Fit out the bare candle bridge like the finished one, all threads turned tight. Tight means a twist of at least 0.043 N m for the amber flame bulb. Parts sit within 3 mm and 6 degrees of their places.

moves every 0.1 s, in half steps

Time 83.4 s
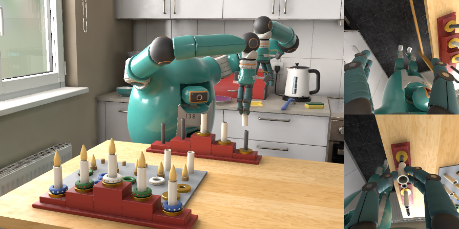C511 R568569619500600500460500409012t500485646i512514647m488516647e494517608 L590554678500600499434500425126t500575645i512426647m488426647e632512737

R507518500
hold
hold
hold
R500502500
R498504499
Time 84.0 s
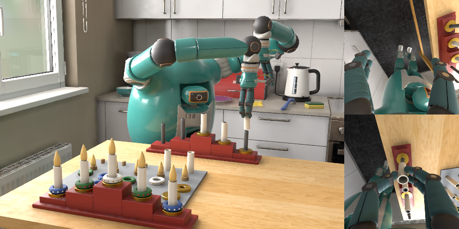C511 R569571619500600500460500409012t500485646i512514647m488516647e494518608 L590553678500600499434500425126t500575645i512426647m488426647e632512737

R498510499
R501514498
R503518500i500496499
R502520501
R502530501
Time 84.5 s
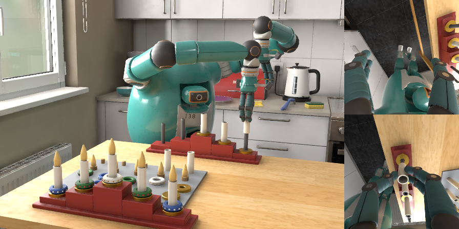C511 R569575618500600500460500408013t500485646i512514647m488516647e495520607 L590553678500600499434500425126t500575645i512426647m488426647e632512737

R503542500t500505498i500497499
R503550500t500504498m500495498
R500552500
R500542500
R500530500
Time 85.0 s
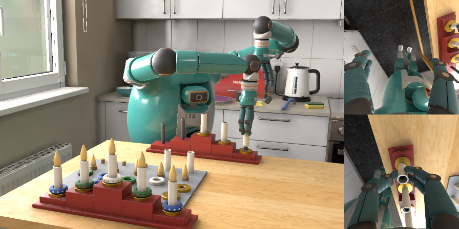C511 R569588618500600500460500408013t500485646i512514647m488516647e495527606 L590554678500600499434500425126t500575645i512426647m488426647e632512737

R502518501
R502512501
hold
hold
hold
R501498498t500502499i500499499m500498499
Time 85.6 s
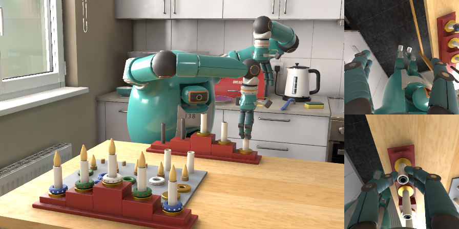C511 R569591619500600500460500408013t500485645i512514647m488516647e495528606 L590553678500600499434500425126t500575645i512426647m488426647e632512737

R501492498t500499500i500499500m500499500
R500476500t500498500i500502500m500501500
R497462498t500497500i500503500m500503500
R487452488499502502500t500496500i500505500m500504500
R469450474500506503500t500493500i500509500m500508500
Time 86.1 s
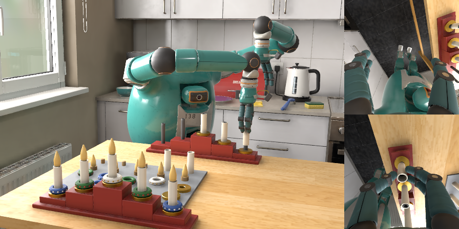C511 R568583617500600500459500409020t500480646i512516647m488518647e494524606 L590553678500600499434500425126t500575645i512426647m488426647e632512737

R445466454502508501500t500485500i500516500m500515500e444478488
R425484433500512500500t500483499i500517500m500515500
R412498421500514500500t500485498
R407506420499514502500t500494499
R407504420499514502500t500501500
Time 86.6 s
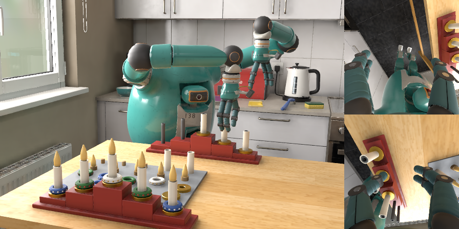C511 R548579600500600500449500414058t500459645i512535647m488534647e473522602 L590554678500600500434500425126t500575645i512426647m488426647e632512737

R406504422500516500500
R408508423500516500500
R409510421500514500500e428500506
R409512421500514500500t500501500e434500508
R409516421499514502500e441504508
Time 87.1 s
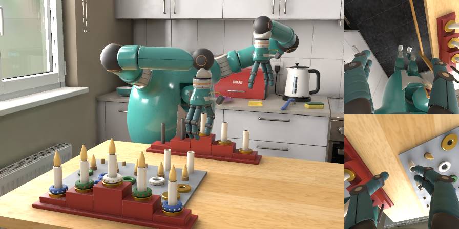C511 R522581578500600500438500422055t500463646i512535647m488535647e451523602 L590553678500600499434500425126t500575645i512426647m488426647e632512737

R409522421499514502500
R411526423500514500500
R413536427500514500500
R419546431499514502500
R435556444499512502500
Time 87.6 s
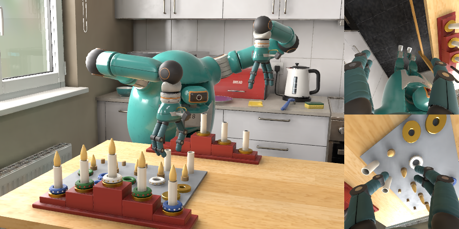C511 R498590557500600500428500431055t500463646i512535647m488535647e440527604 L590553678500600499434500425126t500575645i512426647m488426647e632512737

R451562458500508500500
R472556477
R492542491497502500500
R500522497
hold
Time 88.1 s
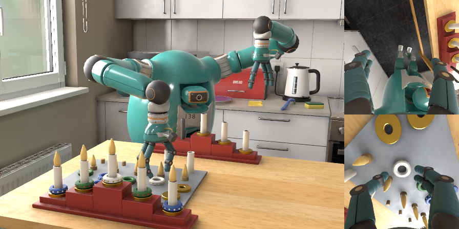C511 R491602551500600500425499434055t500463646i512535647m488535647e439532603 L590553678500600499434500425126t500575645i512426647m488426647e632512737

hold
R499512502
R499522502
R499526502
R500524500
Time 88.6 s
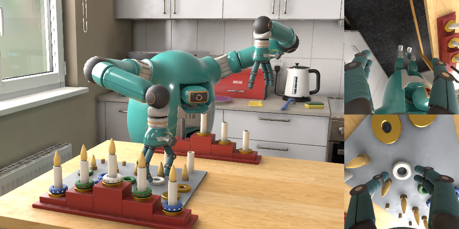C511 R491606551499600500425499434055t500463646i512535647m488535647e438534603 L590554678500600499434500425126t500575645i512426647m488426647e632512737

R500520500
R500512500
R500506500
hold
hold
Rt500508500i500491500m500491500
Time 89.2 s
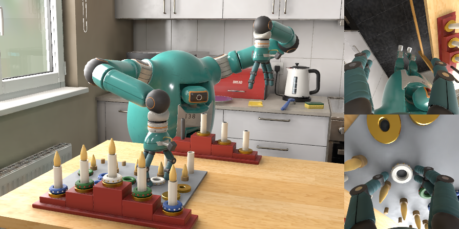C511 R491609551499600499425499434055t500463646i512535647m488535647e439535603 L590553678500600499434500425126t500575645i512426647m488426647e632512737

Rt500502500i500499500m500499500
Rt500505499i500495499m500496499
Rt500505499i500495499m500495499
R502502501
R502500501
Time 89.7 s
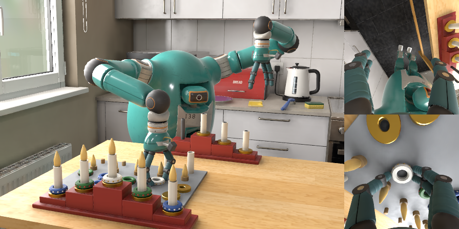C511 R491609551499600499425499434043t500470645i512530646m488529646e439535603 L590554678500600499434500425126t500575645i512426647m488426647e632512737

R502498501t500504500i500496500m500497500
R500496500m500497500
R500494500
R500492500t500505499i500496500m500496500
R500488500
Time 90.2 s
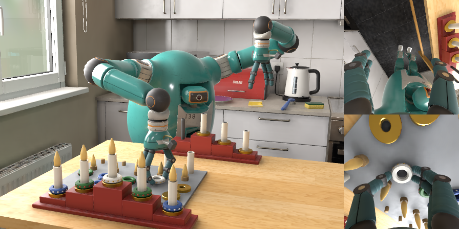C511 R491608551499600499425499434041t500470645i512529646m488529646e439535603 L590553678500600499434500425126t500575645i512426647m488426647e632512737

R500482500e502486501
R499474502
R500460503
R504444511
R513422522503500500500
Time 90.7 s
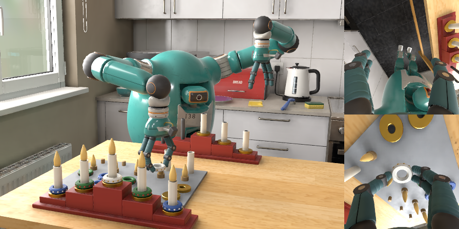C511 R491596553500600500425499434041t500471645i512529647m488528647e438530604 L590553678500600499434500425126t500575645i512426647m488426647e632512737

R521414538503498500500
R526416555
R534426571500498500500
R542436584500496500500
R549446594
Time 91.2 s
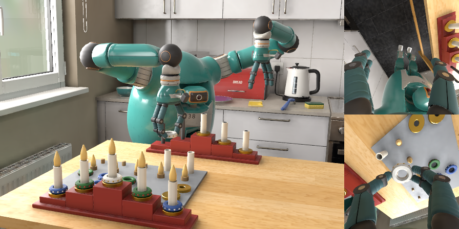C511 R501575572500600500427500432041t500471645i512529647m488528647e435522607 L590553678500600499434500425126t500575645i512426647m488426647e632512737

R550458600502498501500e509474504
R553468602503496500500
R553474605503496500500
R553482605502496501500
R553486605
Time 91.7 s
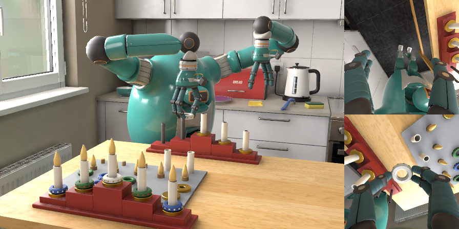C511 R516568601500600500429500430041t500471645i512529647m488528647e440517607 L590554678500600500434500425126t500575645i512426647m488426647e632512737

R553490605503498500500e549482492
R553494605503496500500e558478493
R550498600500496500500
R545500589
R535508566503498500500
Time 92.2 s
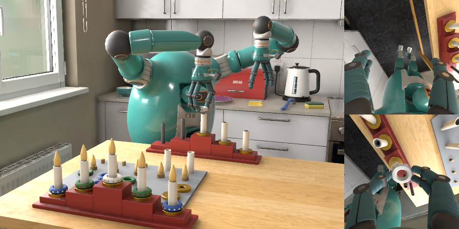C511 R528567626500600500430500428041t500471645i512529647m488528647e456512605 L590553678500600499434500425126t500575645i512426647m488426647e632512737

R521516538
R508516519
hold
hold
hold
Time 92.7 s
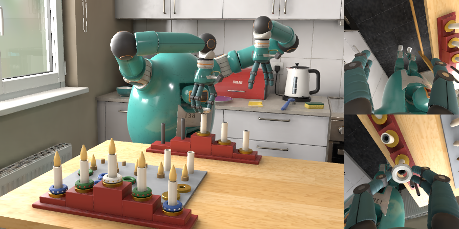C511 R531569632500600501431501428041t500471645i512529647m488528647e461513604 L590553678500600499434500425126t500575645i512426647m488426647e632512737

R501504498
R501508498
R500512500
R500518500
R500530500
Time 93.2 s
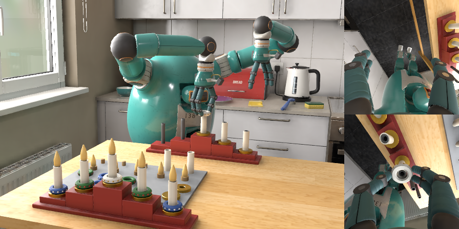C511 R531573631500600501431501428041t500471645i512529647m488528647e461514604 L590553678500600499434500425126t500575645i512426647m488426647e632512737

R498542499
R498552499
R500558500498500499500e505518494
R502550501
R500536500
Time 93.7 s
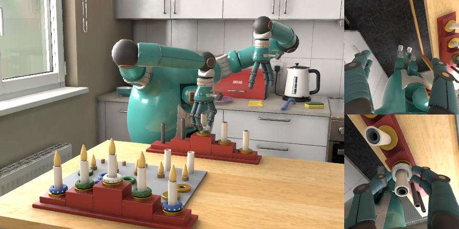C511 R531586631500600501431501428041t500471645i512529647m488528647e462519602 L590554678500600500434500425126t500575645i512426647m488426647e632512737

R500522500
R500512500
hold
hold
Rt500503499m500497499
R500494500t500501500i500499500m500499500
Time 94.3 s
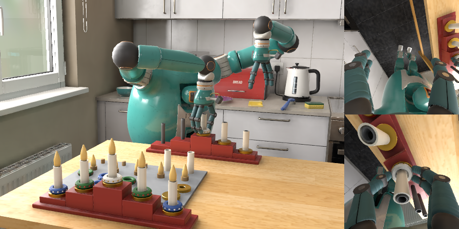C511 R531589631500600500431501428041t500470645i512529647m488528647e463521601 L590553678500600499434500425126t500575645i512426647m488426647e632512737

R500476500t500499500i500501500m500501500
R498456499499500502500t500498500i500503500m500503500
R494428495t500497500i500504500m500504500
R484410491499500502500t500496500i500505500m500505500
R467416480t500495500i500505500m500505500
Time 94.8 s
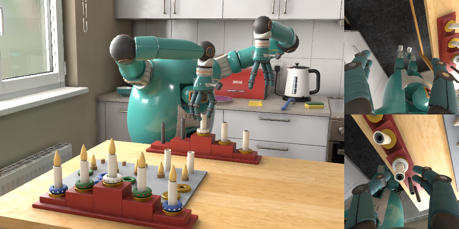C511 R529574630500600500431499428048t500467645i512532647m488532647e460515604 L590553678500600499434500425126t500575645i512426647m488426647e632512737

R451438468i500503500
R431468455502502501500e418492519
R415490443e398500526
R402500437499502502500
R396504435499504502500
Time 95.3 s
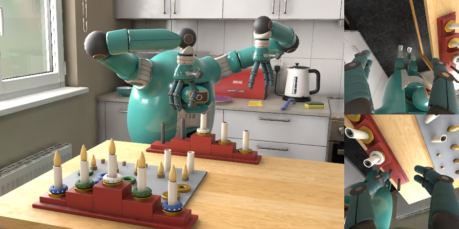C511 R509565617499600500430499429054t500464645i512535647m488535647e435513610 L590553678500600499434500425126t500575645i512426647m488426647e632512737

R395506433
R395508431500502500500
R396510432500502500500
R396514432499504502500
R398516433
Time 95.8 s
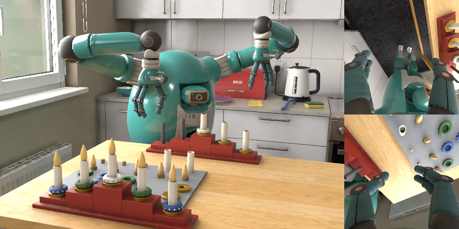C511 R480568598499600500428500431055t500463645i512535647m488535647e411517625 L590553678500600499434500425126t500575645i512426647m488426647e632512737

R398520433
R398526433498502499500
R399532434500504500500
R404540435
R408550439499502502500e488508513
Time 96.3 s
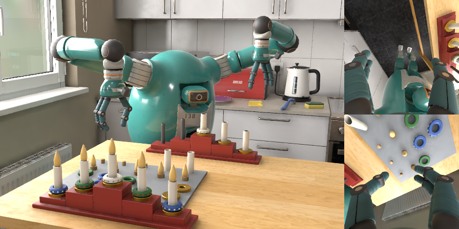C511 R452576580499600501426500433055t500463645i512535647m488535647e402518635 L590553678500600499434500425126t500575645i512426647m488426647e632512737

R415562446497502500500
R429570454
R446578465499502502500
R465580476
R482566487
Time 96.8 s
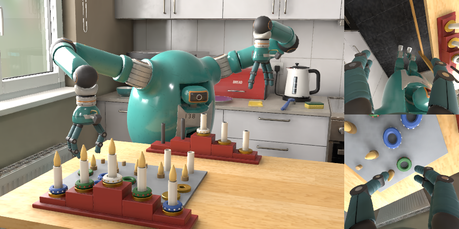C511 R434596568499600500425499434055t500463645i512535647m488535647e402520633 L590553678500600499434500425126t500575645i512426647m488426647e632512737

R494548495
R498524499
R500506500
R502500501
hold
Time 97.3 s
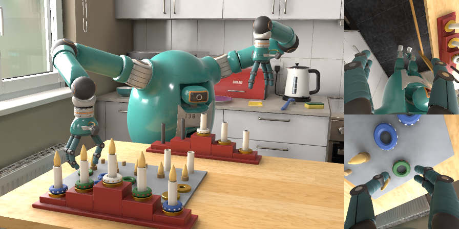C511 R433602568499600500425499434055t500463645i512535647m488535647e403520632 L590553678500600499434500425126t500575645i512426647m488426647e632512737

R500502500
R500510500
R500522503
R500528503
R502528501
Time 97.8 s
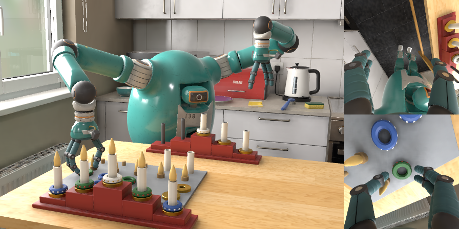C511 R433606568499600500425499434055t500463645i512535647m488535647e404521631 L590553678500600499434500425126t500575645i512426647m488426647e632512737

R501520498
R500512500
hold
hold
hold
Rt500508500i500491500m500491500
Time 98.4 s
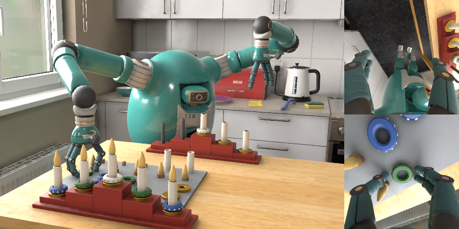C511 R433609568499600499425499434055t500463645i512536647m488535647e404521630 L590553678500600499434500425126t500575645i512426647m488426647e632512737

Rt500502500i500499500m500499500
Rt500505499i500496499m500496499
Rt500506499i500495499m500496499
hold
hold
R500498500t500504500i500496500m500497500
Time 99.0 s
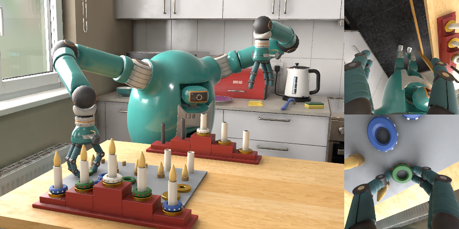C511 R433609568499600500425499434042t500470645i512530646m488529646e404521630 L590553678500600499434500425126t500575645i512426647m488426647e632512737

Rm500497500
R501494498m500496500
R500490500t500505499i500496499
R500486500
R500482500
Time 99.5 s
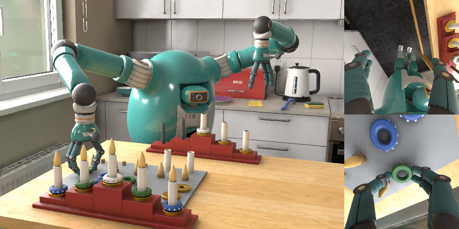C511 R433607568499600500425499434041t500470645i512529646m488528647e404521631 L590553678500600499434500425126t500575645i512426647m488426647e632512737

R503470502
R509456504
R524442511501498498500
R542432521501496498500
R562432531501494498500
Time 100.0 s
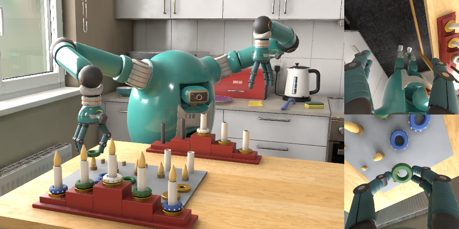C511 R440592572500600500426500433041t500470645i512529646m488529647e402519634 L590553678500600499434500425126t500575645i512426647m488426647e632512737

R581438539501492498500
R595448547501492498500
R603456550500492500500
R606464552502490501500
R608472553503490500500
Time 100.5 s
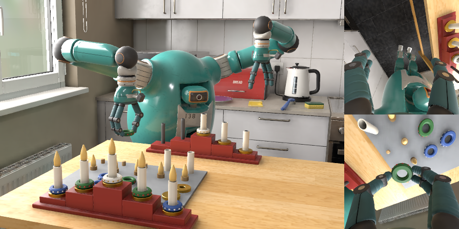C511 R468579585500600500432500426041t500470645i512529646m488529647e406518630 L590553678500600499434500425126t500575645i512426647m488426647e632512737

R610478553501490498500
R610482553501490498500e554496451
R610486553500492500500
R612486554500492500500
R611492556501490498500
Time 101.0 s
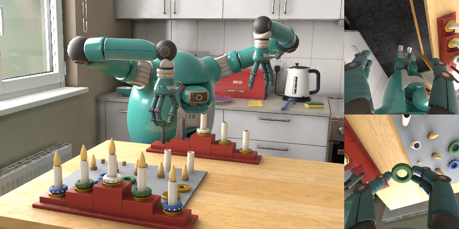C511 R499575600500600500439500421041t500470645i512529646m488529647e423518615 L590553678501600499434500425126t500575645i512426647m488426647e632512737

R610492553501490498500
R610494553501490498500
R612496554501490498500e611488466
R612496554500490500500
R612498554500490500500
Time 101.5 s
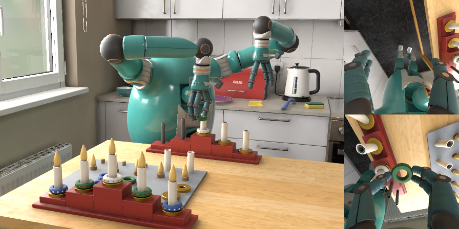C511 R529573615500600500447500415041t500470645i512529646m488529647e452515604 L590553678501600499434500425126t500575645i512426647m488426647e632512737

R604502551501492498500
R594504545501492498500
R572508537501494498500e578498506
R545514524500496497500
R520514510
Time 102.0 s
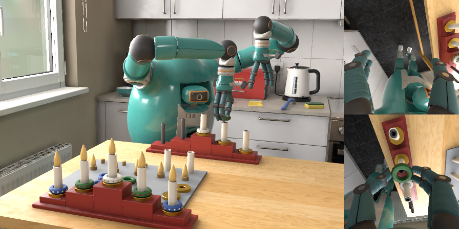C511 R549575625500600500452500412041t500470645i512529646m488529647e476515604 L590553678500600499434500425126t500575645i512426647m488426647e632512737

hold
hold
hold
R500500500
R500502500
R500504497
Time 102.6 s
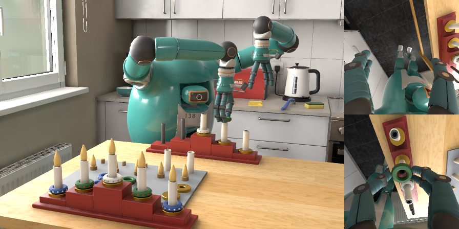C511 R549576625501600500452501412041t500470645i512529646m488529647e477516604 L590553678500600499434500425126t500575645i512426647m488426647e632512737

R500508497
R501512498
R500522500
R499534502
R500546500
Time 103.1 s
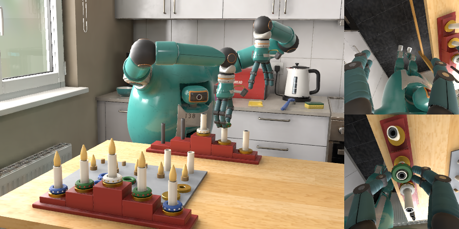C511 R549583625501600500452501412041t500470645i512529646m488529647e477519603 L590553678500600499434500425126t500575645i512426647m488426647e632512737

R500556500
R500556500
R500544500
R500528500
R500518500
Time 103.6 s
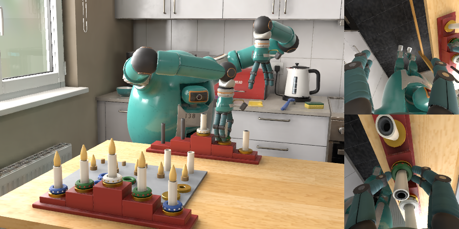C511 R549594625501600500452501412041t500470645i512529646m488529647e478525601 L590553678500600499434500425126t500575645i512426647m488426647e632512737

R500508500
hold
R500500500
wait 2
R500498500t500503499i500498500m500498499
R500494500t500499500i500499500m500499500
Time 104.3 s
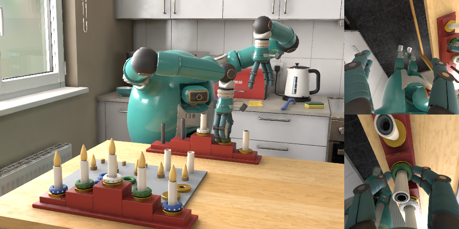C511 R549595625501600500452501412042t500470645i512529646m488529647e479526601 L590554678500600499434500425126t500575645i512426647m488426647e632512737

R500478500499500502500t500498500i500502500m500502500
R498458499t500497500i500503500m500503500
R494430495t500497500i500504500m500505500e488458509
R486414489499502502500t500495500i500505500m500506500
R472418477i500503500
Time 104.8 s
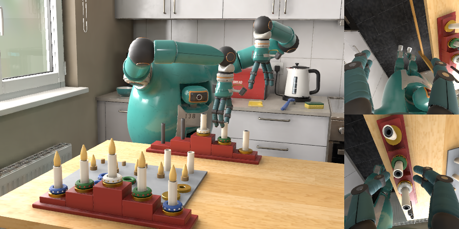C511 R547578623500600499451499413051t500465645i512534646m488534647e476518603 L590553678500600499434500425126t500575645i512426647m488426647e632512737

R456438465502504501500i500502500
R438464449502506501500i500501500m500501500
R422486437500508500500
R411498428500508500500
R407502425499508502500e406504512
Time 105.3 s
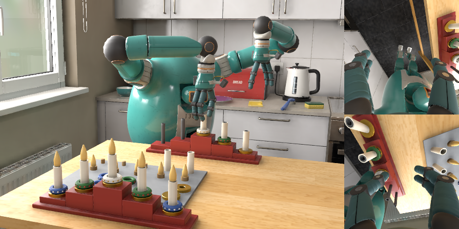C511 R530571609500600500446500416054t500464645i512535646m488535647e455516603 L590554678500600499434500425126t500575645i512426647m488426647e632512737

R407504425499510502500e411502518
R407504425500510500500
R407506425500510500500
R407508425499510502500
R408510423499510502500
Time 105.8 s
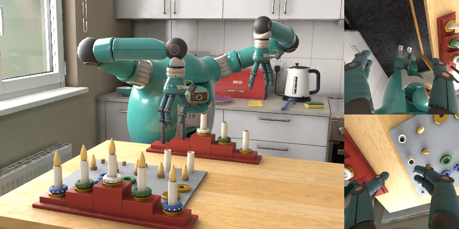C511 R501573586499600500438499422054t500464645i512535646m488535647e432518609 L590554678500600499434500425126t500575645i512426647m488426647e632512737

R408512423500508500500
R407514425500508500500
R407516425499510502500
R407520425499510502500
R409524424500508500500
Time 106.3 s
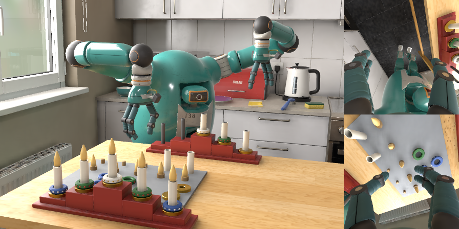C511 R475578564499600500431500427054t500464645i512535646m488535647e421521615 L590553678500600499434500425126t500575645i512426647m488426647e632512737

R411532425500508500500e489506504
R411538428497510500500e497508500
R419546434497510500500e502510494
R427558440499508502500
R443562452
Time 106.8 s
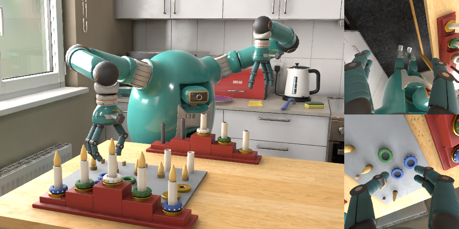C511 R452590546499600500426499433054t500464645i512535646m488535647e421524614 L590553678500600499434500425126t500575645i512426647m488426647e632512737

R460570467500504500500
R479560482
R492542494
R500522500
hold
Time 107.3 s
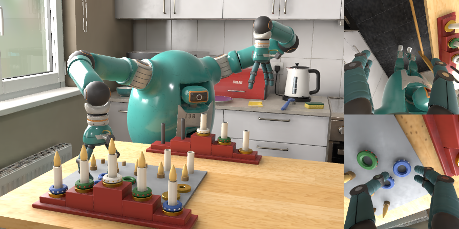C511 R448602543499600500425500434054t500464645i512535646m488535647e423529611 L590553678500600499434500425126t500575645i512426647m488426647e632512737

hold
R500500500
R498502499
R498512499
R500522500
R500526500
